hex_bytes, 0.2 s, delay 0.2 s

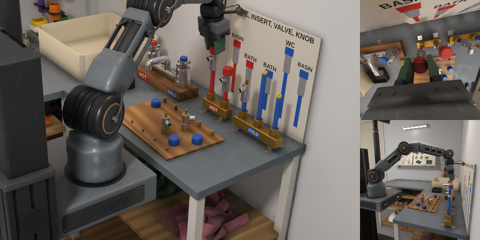R 148 673 1725, 16 98 14, 62 1 -78, 32. Base. Camera 1667, 2 48 88, 100 -5 0

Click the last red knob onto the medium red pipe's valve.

7FA805800800800800889800800800
